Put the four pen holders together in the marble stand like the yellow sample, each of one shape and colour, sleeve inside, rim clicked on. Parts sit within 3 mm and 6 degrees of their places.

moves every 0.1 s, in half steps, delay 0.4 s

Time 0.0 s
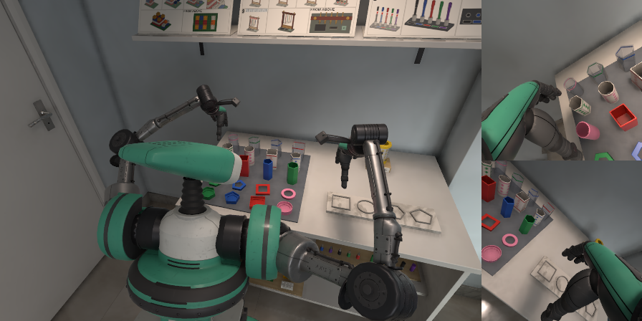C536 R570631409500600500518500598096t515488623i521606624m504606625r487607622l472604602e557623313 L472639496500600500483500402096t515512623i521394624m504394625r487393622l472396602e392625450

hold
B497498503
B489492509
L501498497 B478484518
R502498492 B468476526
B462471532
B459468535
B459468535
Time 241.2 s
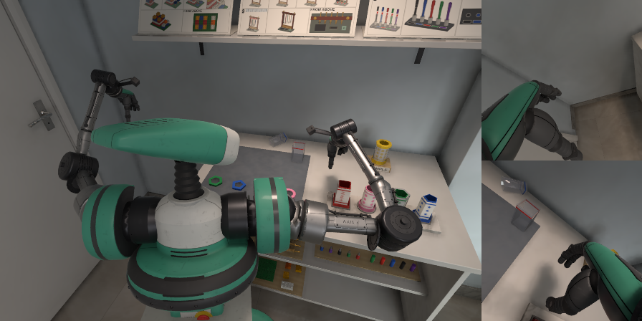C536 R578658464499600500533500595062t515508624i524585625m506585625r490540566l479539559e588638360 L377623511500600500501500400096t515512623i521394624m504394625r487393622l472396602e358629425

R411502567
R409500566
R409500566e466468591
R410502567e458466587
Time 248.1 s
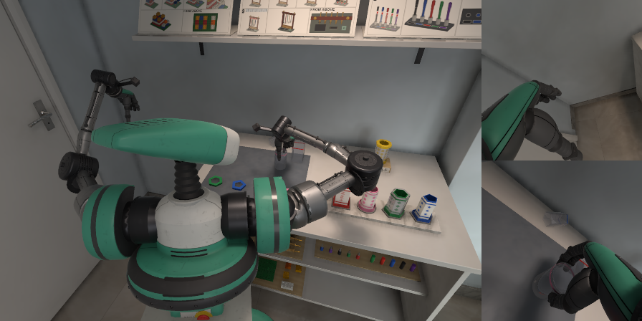C536 R537670492500600500532500595046t515515624i524576625m506576625r490542556l478542551e582626401 L377623512500600500501500400096t515512623i521394624m504394625r487393622l472396602e358629425

R557490452
R555484454
R555472456
R553464458e501518444
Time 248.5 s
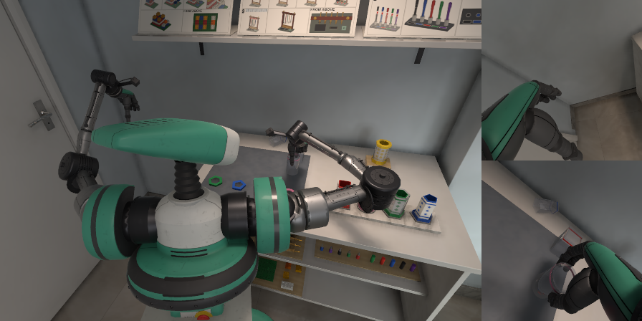C536 R549670482500600500532500595046t515515624i524576625m506576625r490542556l478542551e587629386 L377623512500600500501500400096t515512623i521394624m504394625r487393622l472396602e358629425

R549458458e498520454
R546454461499500498500e497518462
R545448464e496512468
R545448464e495512474
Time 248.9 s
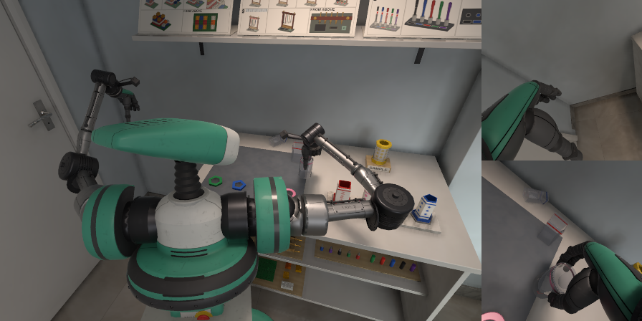C536 R561667472500600500532500595046t515515624i524576625m506576625r490542556l478542551e589633372 L377623511500600500501500400096t515512623i521394624m504394625r487393622l472396602e358629425

R544448462t503523496i498488498m501489497r500501500e498512477
R545452464e497512480
R547458462
R550462460
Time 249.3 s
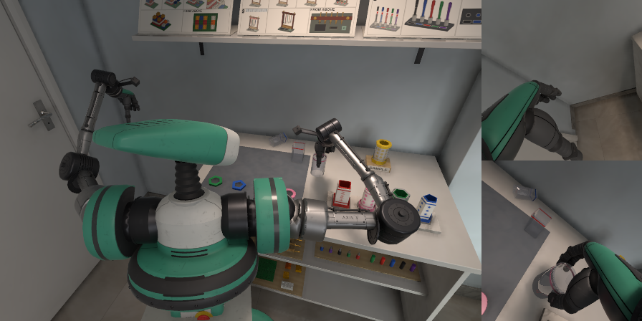C536 R570657463500600500532500595046t515515624i524576625m506576625r490542556l478542551e589636363 L377623512500600500501500400096t515512623i521394624m504394625r487393622l472396602e358629426

R554474455
R557484452
R558494451
R558500451e489524468
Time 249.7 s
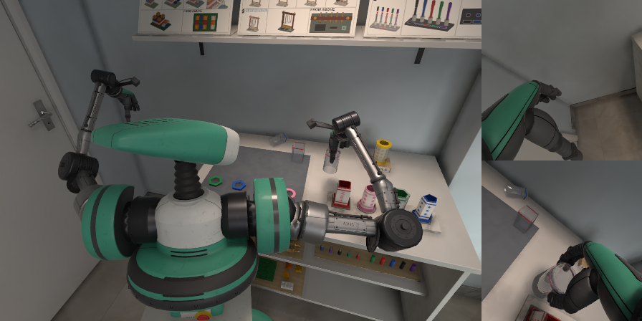C536 R580647455500600500532500595046t516515625i523576625m507576625r490543556l478542551e588639359 L377623511500600500501500400096t515512623i521394624m504394625r487393622l472396602e358629425

R558502451e488526467
R558502451e488524474
R555500454
R549502458t501523495
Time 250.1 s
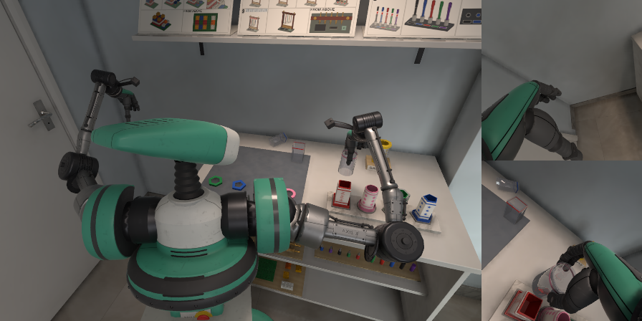C536 R591644445500600500532500595046t516515625i523576625m507576625r490543556l478542551e586642352 L377623511500600500501500400096t515512623i521394624m504394625r487393622l472396602e358629425

R537504470
R524506479
R513504490
R505500496502502499500
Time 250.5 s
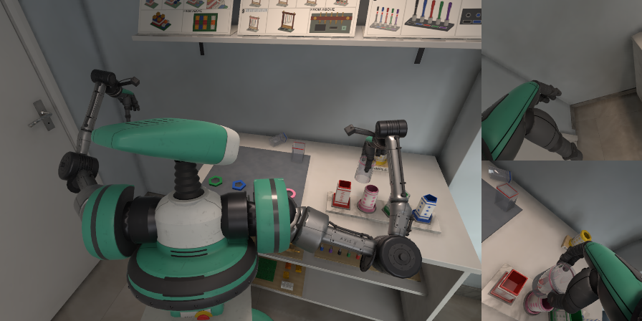C536 R603644435499600500532500595046t516515625i523576625m507576625r490543556l478542551e583647347 L377623511500600500501500400096t515512623i521394624m504394625r487393622l472396602e358629425

hold
hold
R499510498499500498500
R498520497
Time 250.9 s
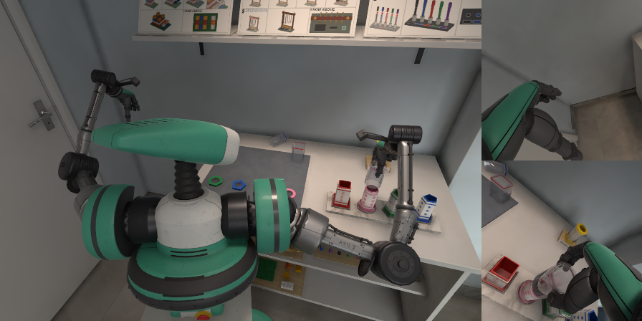C536 R609646430499600500532500595046t516515624i523576625m507576625r490543556l478542551e582648344 L377623511500600500501500400096t515512623i521394624m504394625r487393622l472396602e358629425

R499522496
R500516497
R500514500502500499500
R500514500
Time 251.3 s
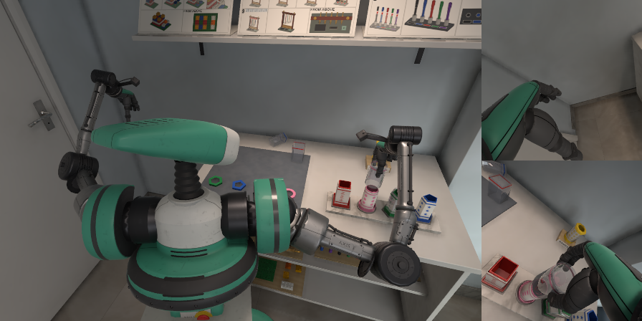C536 R609646430500600500532500595046t516515624i523576625m507576625r490543556l478542551e582648343 L377623511500600500501500400096t515512623i521394624m504394625r487393622l472396602e358629425

R500512500
R500510500
R500512500
R499514498
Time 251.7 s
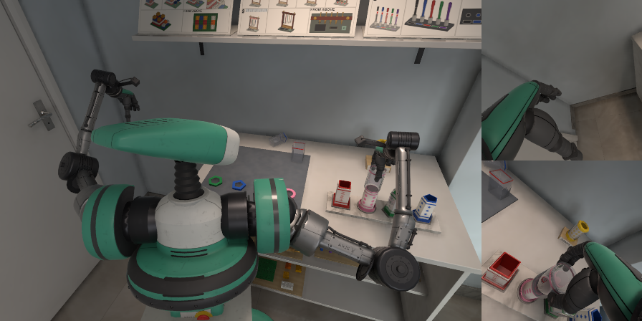C536 R609650429501600500532499595046t516515624i523576625m507576625r490543556l478542551e580650341 L377623511500600500501500400096t515512623i521394624m504394625r487393622l472396602e358629425

R499510498t500523495i499489498
hold
hold
R500498500
